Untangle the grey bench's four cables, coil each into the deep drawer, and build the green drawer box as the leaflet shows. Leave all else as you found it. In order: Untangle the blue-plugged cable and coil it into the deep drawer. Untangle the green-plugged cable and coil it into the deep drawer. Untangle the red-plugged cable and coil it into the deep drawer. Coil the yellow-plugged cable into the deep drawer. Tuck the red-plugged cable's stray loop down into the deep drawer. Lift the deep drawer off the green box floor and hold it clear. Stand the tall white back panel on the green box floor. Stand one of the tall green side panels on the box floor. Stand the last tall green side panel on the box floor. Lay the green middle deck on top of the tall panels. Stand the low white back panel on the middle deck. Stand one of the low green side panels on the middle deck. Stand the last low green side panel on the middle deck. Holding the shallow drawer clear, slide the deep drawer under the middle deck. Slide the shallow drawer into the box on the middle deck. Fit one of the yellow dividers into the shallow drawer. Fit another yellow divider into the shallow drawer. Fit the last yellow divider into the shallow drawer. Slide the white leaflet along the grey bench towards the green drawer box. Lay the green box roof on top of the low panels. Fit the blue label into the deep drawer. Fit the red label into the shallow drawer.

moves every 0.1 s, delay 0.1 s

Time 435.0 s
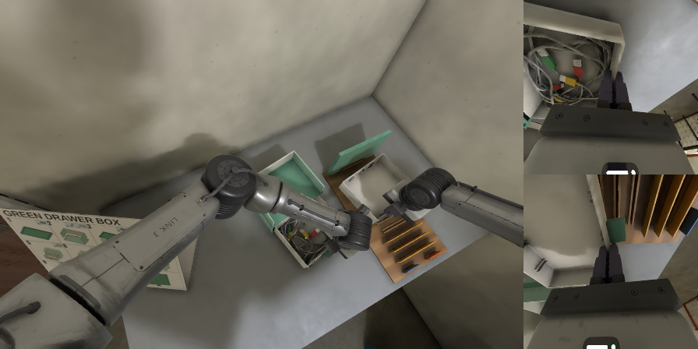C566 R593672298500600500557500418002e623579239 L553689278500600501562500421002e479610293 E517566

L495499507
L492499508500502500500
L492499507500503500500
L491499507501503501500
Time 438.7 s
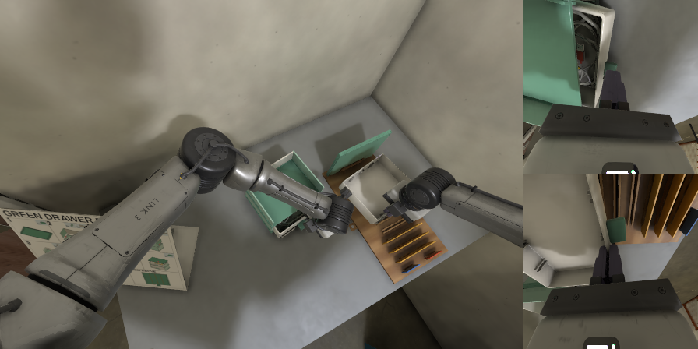C566 R593672298500600500557500418002e623579239 L536684293488598518556521420000e470602302 E517566

L494512507
L494507509
L494502509
L494499509
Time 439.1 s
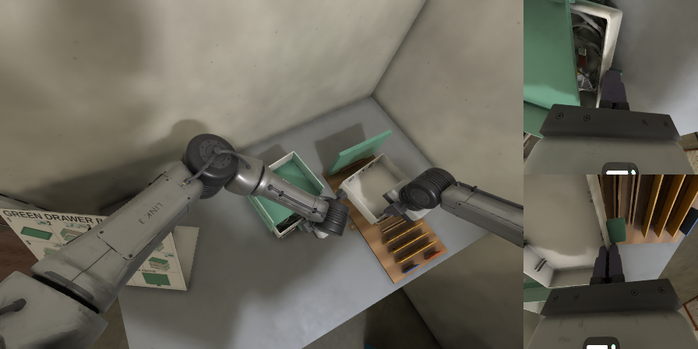C566 R593672298500600500557500418002e623579239 L533689296486597520555525420000e470604301 E517566

L494499509
L495500508
L496500506e498496503
L497500504
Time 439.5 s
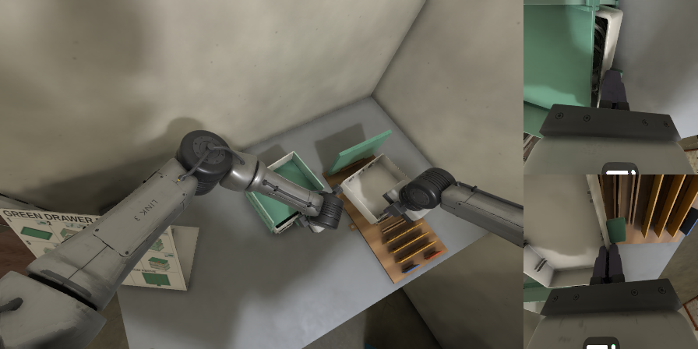C566 R593672298500600500557500418002e623579239 L531689300486597520555524420000e467604303 E517566

L497500504
L497500504
L498500504
L499500502
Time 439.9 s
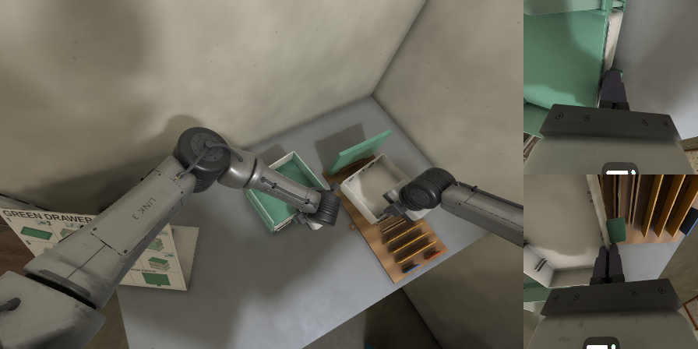C566 R594674297500600500557500418002e625580238 L531690300486597520556524421000e468604302 E517566

L499500502
hold
hold
R492499494 L501495494
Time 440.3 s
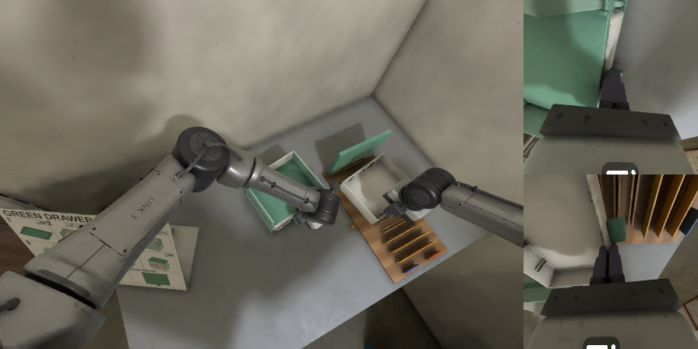C566 R594674297500600500557500418002e625580238 L531690300486597520556524420000e468604302 E517566

R483499486 L503490487
R475500479 L502488481
R472500476500501500500 L498487480
R471500477 L489486480
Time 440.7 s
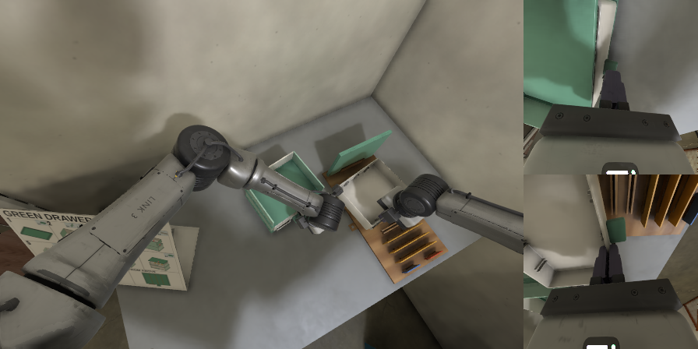C566 R588674291500600500557500418002e626580236 L532687295486597520556524421000e468603303 E517566

R473500479500501500500 L481485479e489490508
R474500479 L473483476e485489510
R475500479 L468481474e481490510
R472500477500501501500 L465481472e480492509
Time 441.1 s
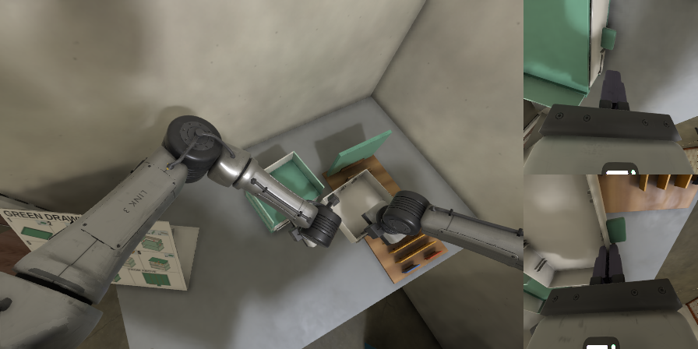C566 R575672283501600500555500417002e624580237 L523679287487597521555524420000e462598308 E517566

R469499476 L465480472e482492508
R469499474500501500500 L465480471e483494507
R469499474 L465480471e485495505
R469500474500501500500 L465480472e487495504
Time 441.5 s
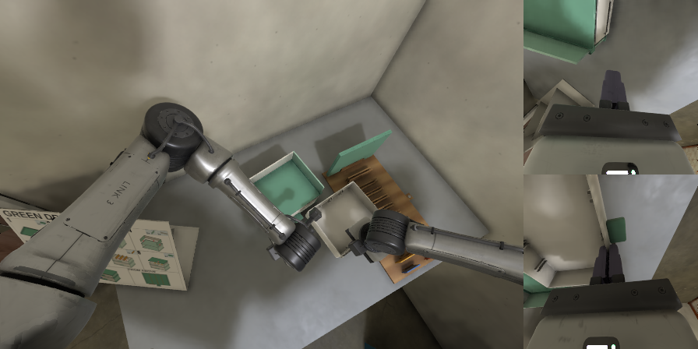C566 R562672272500600500554500416002e622583238 L507670274487597521555524420000e454594311 E517566

R469500476 L465480472
R471500484500501500500 L467481473
R474500494 L470483475
R481499503 L477487481
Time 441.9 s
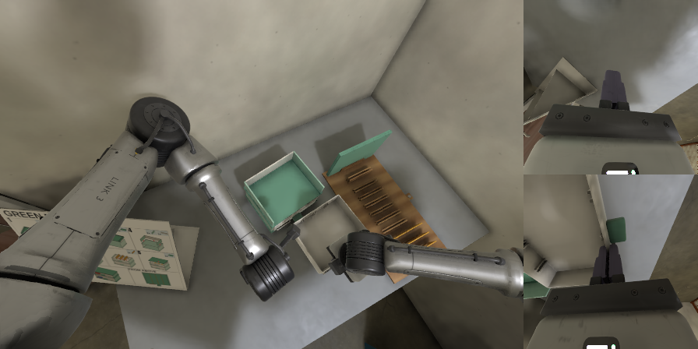C566 R548672262500600500553500415002e618588243 L492661262487597521555524420000e448593313 E517566

R488500507e490501512 L484491487
R495500506e494498508 L492496493
L498499498
L500500500
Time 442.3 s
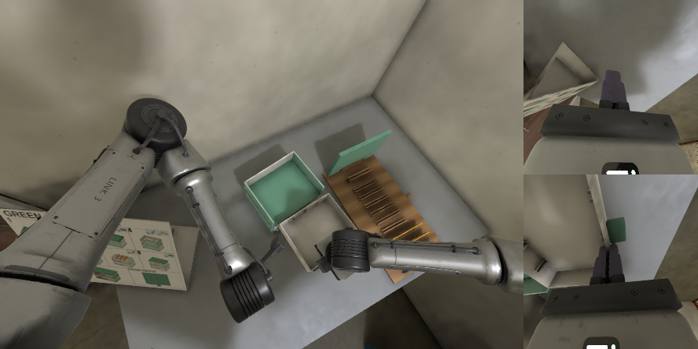C566 R542672264500600500553500415002e613590248 L485657256487597520555524420000e447594313 E517566

hold
hold
R498500504
R497500507
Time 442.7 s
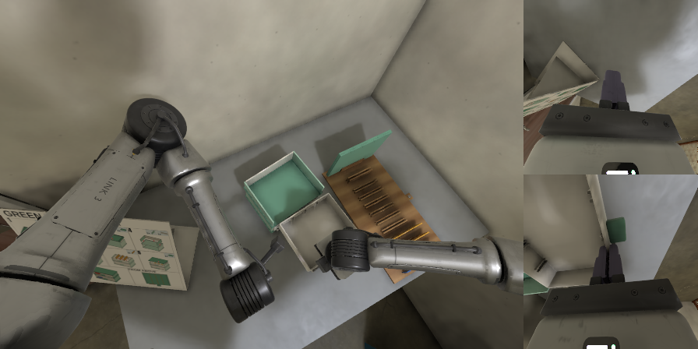C566 R542672264500600500553500415002e613590248 L485657256486597520555524420000e447594313 E517566

R496499507
R496499506
R497500504
hold
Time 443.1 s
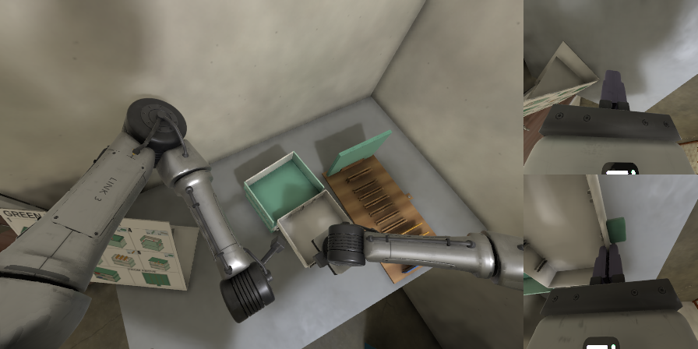C566 R540672267500600500553500415002e612590250 L485657256486597520555524420000e447594313 E517566

R499500499
R498499499
R497499500
R497500501
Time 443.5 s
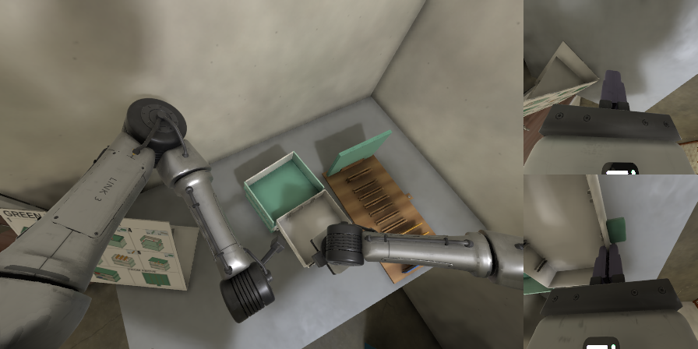C566 R540672267500600500553500415002e611590251 L485657256486597520555524420000e447594313 E517566

R497500502
R497500503
R497500503500500501500
hold
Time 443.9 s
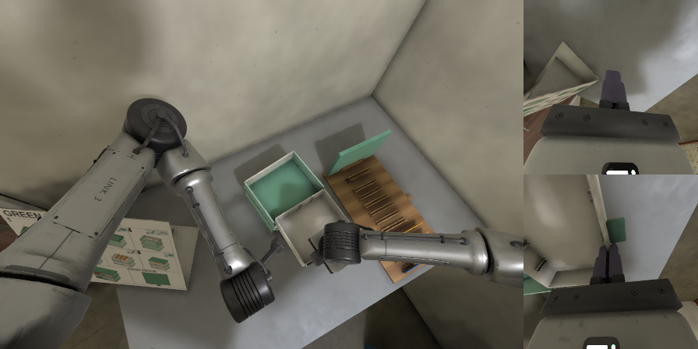C566 R539672268501600500552499414002e610590252 L485657256486597520555524420000e447594313 E517566

hold
R500500501
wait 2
R497499504
R495499507
R495500510501497500500
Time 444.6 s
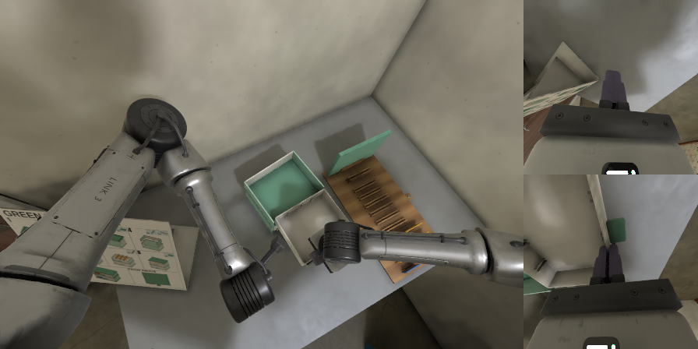C566 R538672268500600499551499414002e610590252 L485657256486597520555524420000e447594313 E517566

R496500511501496500500
R497500511500496500500
R497500511
R496500510501498501500
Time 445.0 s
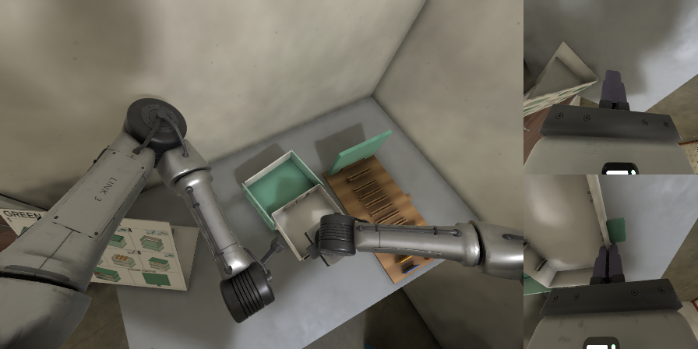C566 R537672272500600500555499416002e608590254 L485657256486597520555524420000e447594313 E517566

R496499511
R495499511
R493500512
R491500514501500500500
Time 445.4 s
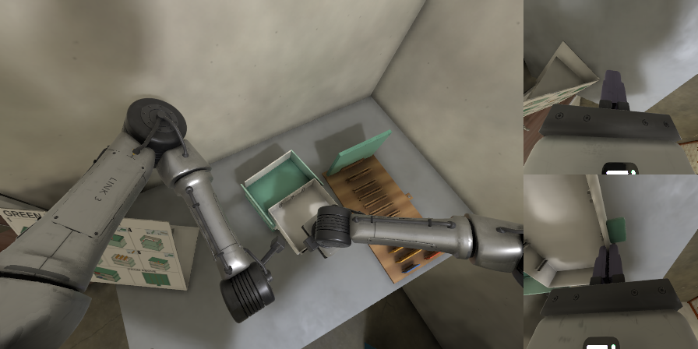C566 R535672277500600500557500418002e605590257 L485657256486597520555524420000e447594313 E517566

R490500516
R489500517
R489500516
R488500516500501500500
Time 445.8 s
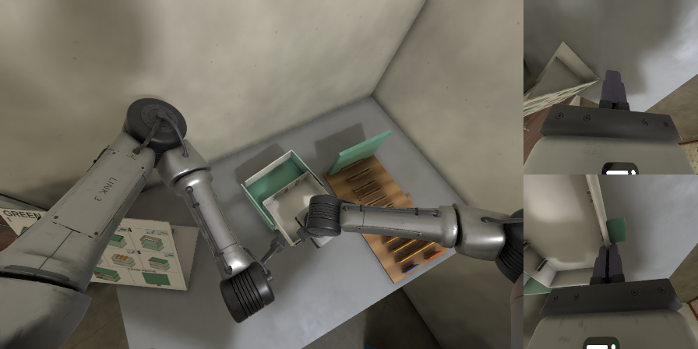C566 R531672283500600500557500418002e601590260 L485657256486597520555524420000e447594313 E517566

R489500516
R489500516
R489500516501501500500
R489500516
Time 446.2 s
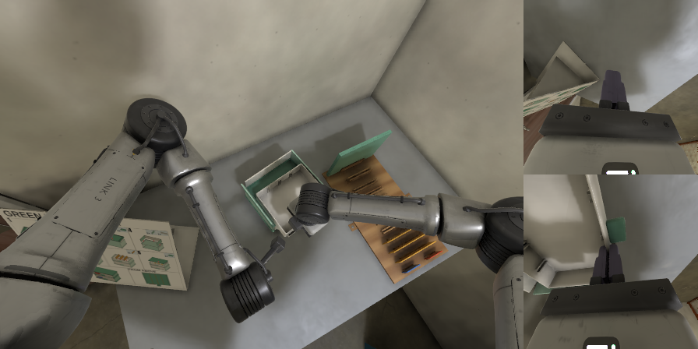C566 R526672290500600500558500418002e595591264 L485657256486597520555524420000e447594313 E517566

R489500515
R491500513e488497508
R494501510e491498506
R496501507500502501500
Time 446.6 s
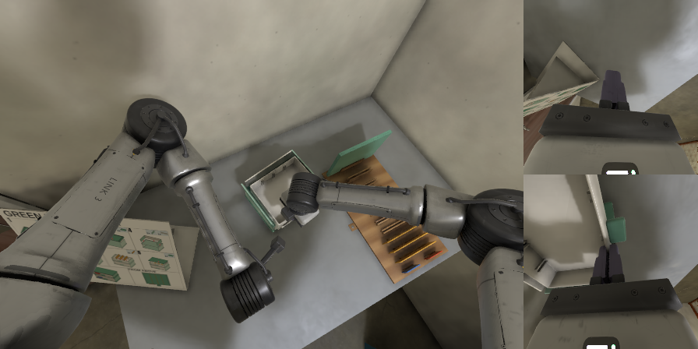C566 R521673296500600500558500418002e589591268 L485657256486597520555524420000e447594313 E517566

R498501504500503501500
hold
R500500502
hold
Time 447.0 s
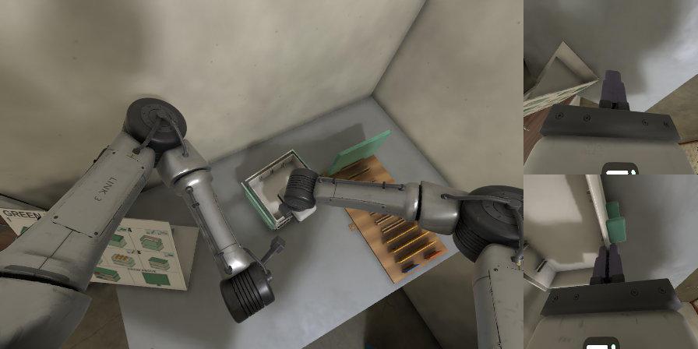C566 R522674297500600500557500418002e590592267 L487658254486597520556524421000e448595311 E517566

hold
hold
R500500501500501500513
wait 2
R500500500500501500500
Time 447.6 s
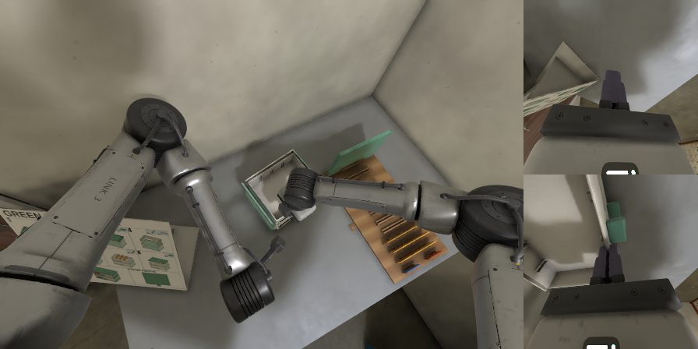C566 R522674297500600500557500418002e589592268 L487658255486597520556524421000e448595311 E517566

hold
hold
R500494499
R501482500
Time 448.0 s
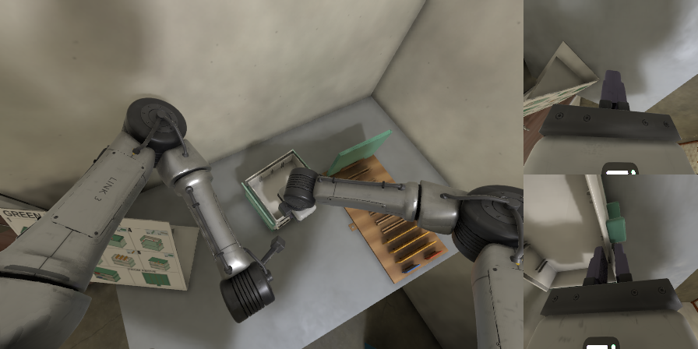C566 R522674297500600500557500418015e589592268 L487658255486597520556524421000e448595311 E517566

R511477498500500500515
R528483493500501500500
R543493488500502500500
R550502485499502500500
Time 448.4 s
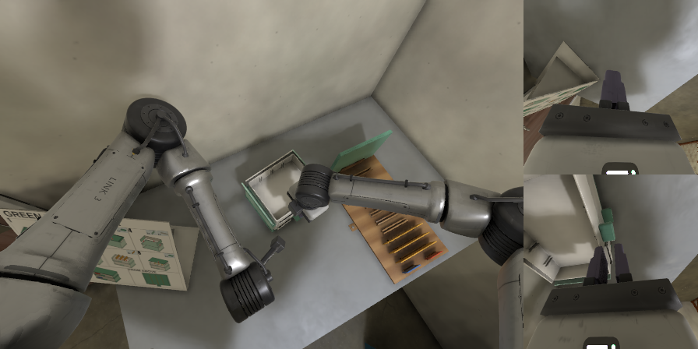C566 R528665296500600500556500417018e594586266 L485656256486597520555524420000e447593313 E517566

R551506486499502500500e537493471
R551507486500502500500e534493470
R553508486500502499500
R552508485500502499500
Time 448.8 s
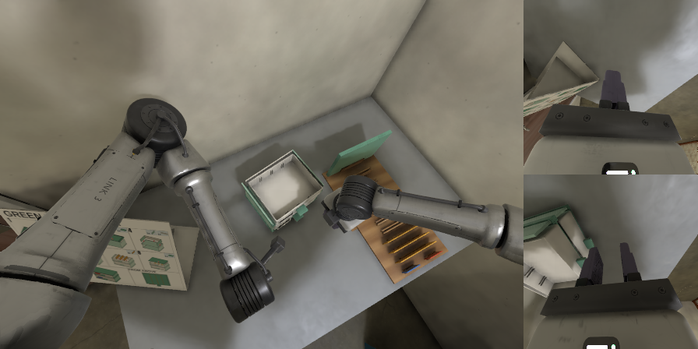C566 R551667290500600500553500415030e611583253 L485657256487597520555524420000e447594313 E517566

R552508486500502500500
R552508486500502500500
R552507486500503500500e522494466
R552507486e520493466
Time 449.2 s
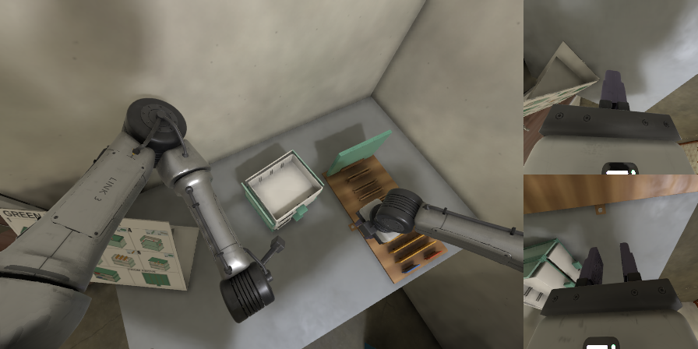C566 R574671284500600500550500413030e623582238 L485657256487597520555524420000e447594313 E517566

R552507487500502500500e517495467
R552508485500502500500e515495468
R552508485500503500500
R552507486
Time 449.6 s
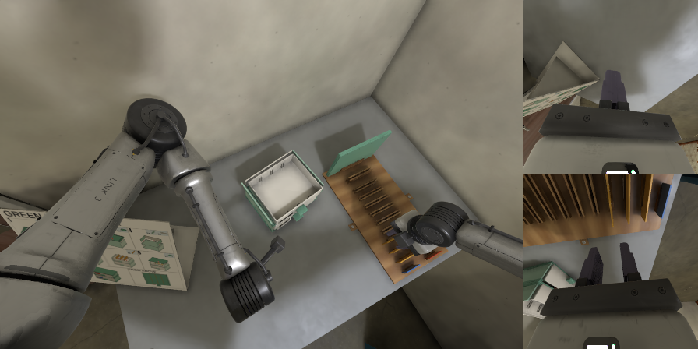C566 R597674277500600500547500412030e631579223 L485657256486597520555524420000e447594313 E517566

R548511487500502500500
R543520489500502499500
R530524492
R514524496500501500500
